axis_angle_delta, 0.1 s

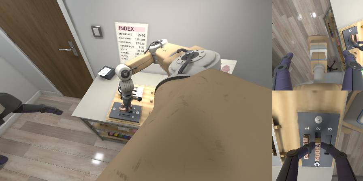R 273 -348 86, 0 0 -100, -33 94 0, 8, tips 0 -12 146, 0 13 147. L 347 -1 409, 0 0 -100, 0 -100 0, 126, tips 0 75 146, 0 -74 147. Base. Head -60 50. Camera 55 -69 698, 32 -56 -77, -87 -50 0

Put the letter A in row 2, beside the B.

right position: 0.0 0.1 -0.9; rotation: 0.50 -0.16 0.85 0.3; gripper: 0.0; thumb: 0.0 1.4 -0.6; index: 0.0 -2.0 -0.9
left position: -0.1 -0.1 0.0
base: 0.0 0.0 0.0
head: 0.1 0.0
